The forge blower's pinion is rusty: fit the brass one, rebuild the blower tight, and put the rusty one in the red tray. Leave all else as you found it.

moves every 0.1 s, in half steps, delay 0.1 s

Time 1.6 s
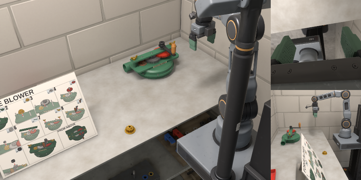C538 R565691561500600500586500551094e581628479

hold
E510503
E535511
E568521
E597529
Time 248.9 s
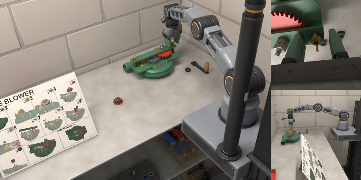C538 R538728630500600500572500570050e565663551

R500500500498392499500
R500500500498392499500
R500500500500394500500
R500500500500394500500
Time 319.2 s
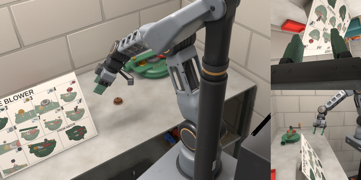C538 R449699513443582502498500400056e518614455

R501498496 B535496462
B527497472
B517497484
R498500496 B507497494
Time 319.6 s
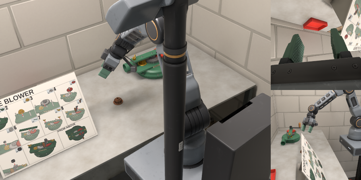C538 R453699534443582508486500401056e514613467

hold
hold
hold
R500500503
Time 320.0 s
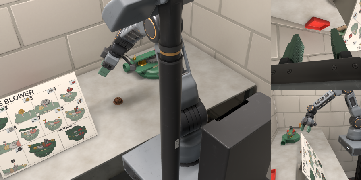C538 R452699535443582508486500401056e514613467

hold
hold
hold
hold
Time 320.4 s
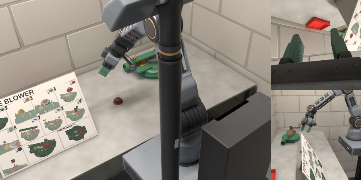C538 R452699535443582508486500401056e514614467

hold
B500500499
B503500492
B508500479
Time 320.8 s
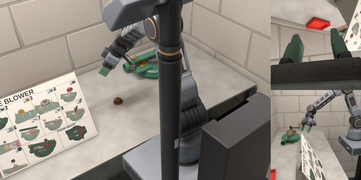C538 R453699535443582509486500401056e514614468

B512500472
B510500480
hold
hold
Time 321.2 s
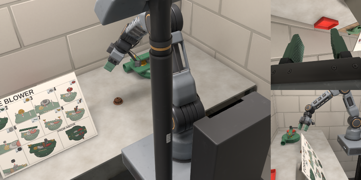C538 R458700545444582512479500402056e514614472

hold
hold
B500500500
R500504500
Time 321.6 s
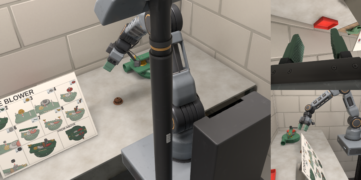C538 R457699544444582512479500402056e514614472

R500514500e500516500
R500528500e501530498
R500540500e500540500
R500548500e498542503
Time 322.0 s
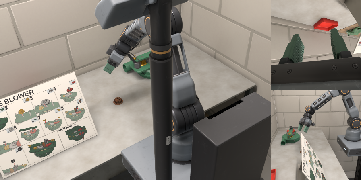C538 R457704544444582512480500402056e514619472

R500554500e497544505
R500546500e499542502
R500542500e500542500
R500540500e501542498
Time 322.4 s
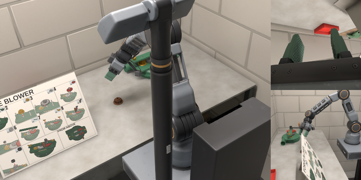C538 R457714544444582512479500402056e514628473

R500542500e500542500
R500538500e501540498
R500538500e501540498
R500540500e501542498
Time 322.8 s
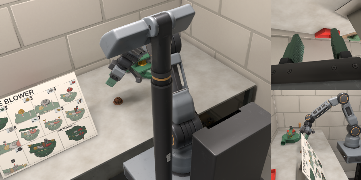C538 R457723544444582512479500402056e514637473

R500542500e500544500
R500544500e500542500
R500542500e500542500
R500542500e500542500
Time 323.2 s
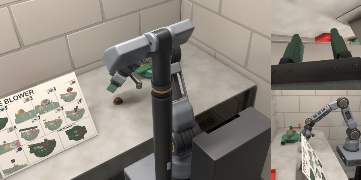C538 R457732544444582512479500402056e514646473

R500536500e502540497
R500528500e504538493
R500514500
hold
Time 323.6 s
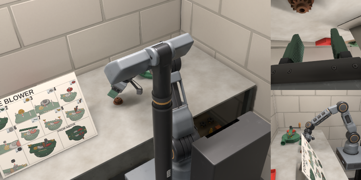C538 R457739544444582512479500402056e514654472

hold
hold
hold
R503504502
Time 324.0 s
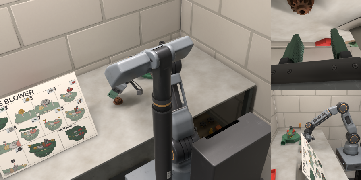C538 R457739544444582512480500402056e514653472

R515516507
R527530514500502500500
R527536516
R520538514498502499500
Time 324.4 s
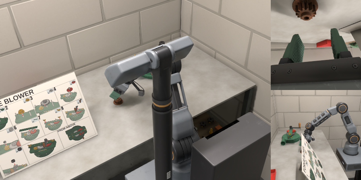C538 R461743546444582513479500402056e515655475

R502536508
R487534506500502500500
R481528505
R485522502
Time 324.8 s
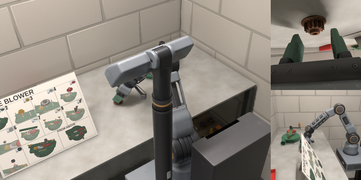C538 R461751547444582513478500403056e512658480

R492514502
hold
hold
R500498500500500500460
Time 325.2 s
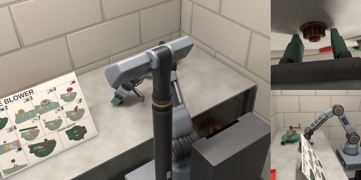C538 R459753548444582513478500403056e511658481

R500500500500500500460
R500500500500500500460
R500500500500500500460
R500500500500500500460
R500500500500500500490
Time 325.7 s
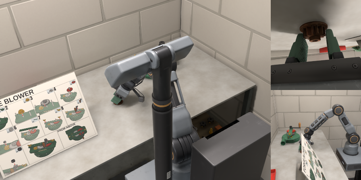C538 R459753548444582513478500403038e511658481

R500500500500500500490
R500500500500500500490
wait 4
R496486500501500503500
R485472502
R457466505502498508500
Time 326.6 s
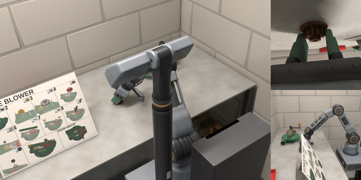C538 R458752548443581513478500403038e512658480

R430470507503496514500
R413474506505496519500
R407476507504496521500
R407478507504496521500
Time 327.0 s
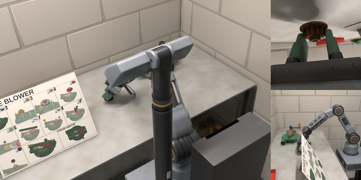C538 R443745549435575513480500402038e506660481

R406480509504496521500
R406480509504496521500
R404482508504498521500
R406484509504498521500
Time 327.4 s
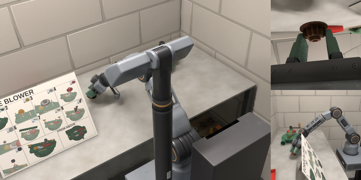C538 R423742551425564513483500401038e499665485

R406484509504496521500
R406484509504496521500
R404484508503496523500
R405486506503498523500
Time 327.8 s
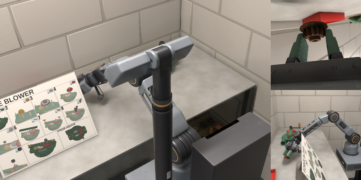C538 R403738553416552512486500401038e490674489

R406488509504498521500
R406488509504496521500
R406490509503496523500
R407492507503498523500
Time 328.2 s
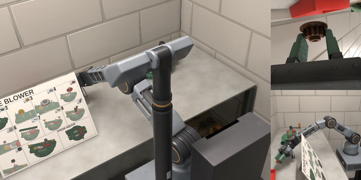C538 R382736555409539511489500401038e480687492

R410496506504498521500
R429504506501498517500
R452510506502498513500
R476506504
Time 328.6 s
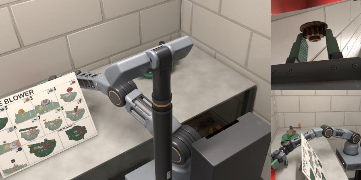C538 R365736556404526509490500400038e472706495

hold
R500496500499500502500
hold
R502502501
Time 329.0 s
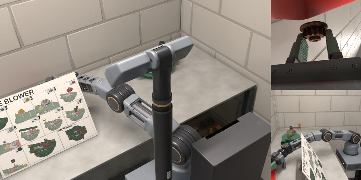C538 R363737557403524509491500400038e472708495

R503512502
R505522503
R503526502
R503524502
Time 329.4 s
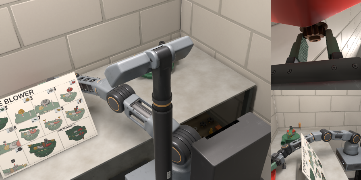C538 R364740557403524509491500400038e472709495

R502518501
R502514501
R500510500
R500508500
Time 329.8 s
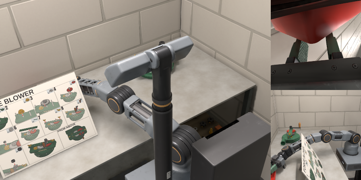C538 R364744557403524509491500400038e471711496

hold
R500500500
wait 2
R500500500500500500510
R500500500500500500507
hold
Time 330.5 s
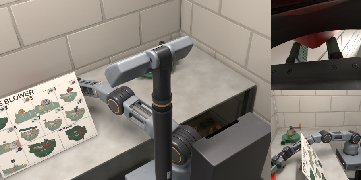C538 R364745557403524509491500400038e471712496

hold
hold
hold
hold
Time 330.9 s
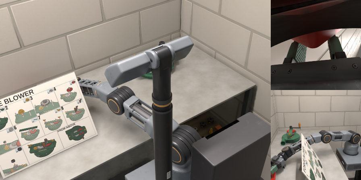C538 R364745557403524509491500400045e471712496

hold
R500484500
R503470499
R520468498500500496500
R541478494500502493515
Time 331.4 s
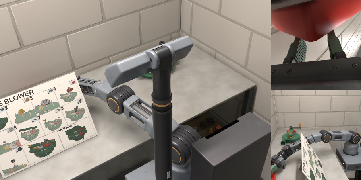C538 R365741557403525509491500400045e472706495

R569482490500502488500
R588484485499502483500
R597484486497502482500
R600486485497502482500
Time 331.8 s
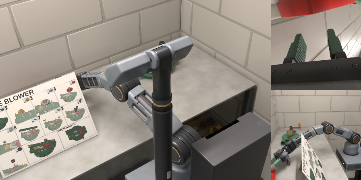C538 R380737555406534511489500401054e481685492

R600490485498502480500
R600490485498502480500
R600492485498502480500
R603492485498502480500
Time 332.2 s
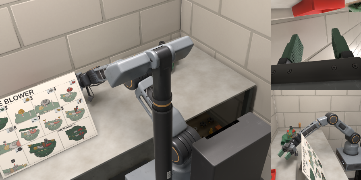C538 R401734551412546512487500401060e493670486

R603490485498502480500
R602490486497502482500
R602492486495502481500
R600492485496502479500
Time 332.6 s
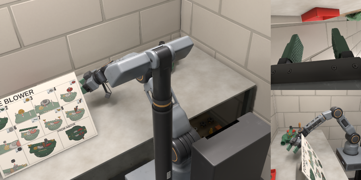C538 R423732548419557512485500401060e504660479

R601492484498502480500
R597492486497502482500
R581494490496502484500
R558496493498500487500
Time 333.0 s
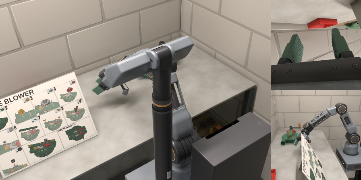C538 R444730544427567512484500401060e513654472

R533498496500500493500
hold
hold
hold
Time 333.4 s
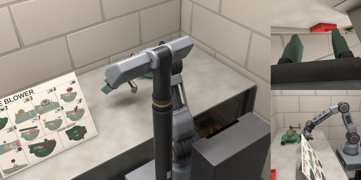C538 R450730543430570512483500401060e515653470

hold
hold
hold
hold
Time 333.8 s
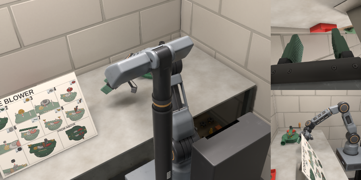C538 R450730543430571512484500401060e515653471

hold
hold
hold
hold
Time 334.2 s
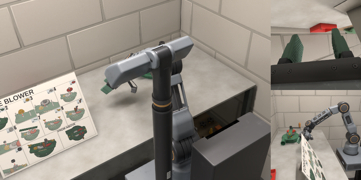C538 R450730544430571512484500401060e515653471

done
